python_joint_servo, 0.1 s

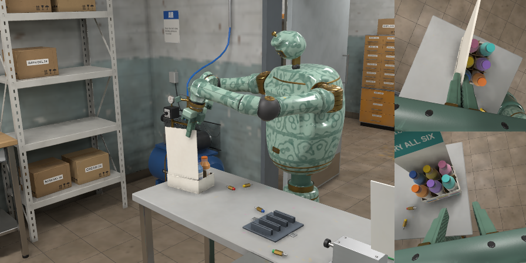R joints 80 61 -65 126 -137 95 10, 469 -214 260, 46 23 -86, 43 -90 0, 44. L joints 93 10 -74 65 -130 104 -37, 585 1 264, 16 -26 -95, -86 -52 -1, 2. Torso joints 383. Base. Camera 1245 1675 765, -37 -89 -26, -92 39 -3
right.servo_j([1.388, 1.058, -1.129, 2.207, -2.384, 1.654, 0.166])
right.gripper.move(0.044)
left.servo_j([1.622, 0.167, -1.288, 1.139, -2.271, 1.810, -0.646])
left.gripper.move(0.002)
torso.move(0.383)
base.move(0.000, 0.000, 0.000)

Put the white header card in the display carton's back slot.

right.servo_j([1.388, 1.058, -1.128, 2.208, -2.384, 1.654, 0.167])
left.servo_j([1.619, 0.166, -1.290, 1.147, -2.270, 1.814, -0.641])
left.gripper.move(0.000)
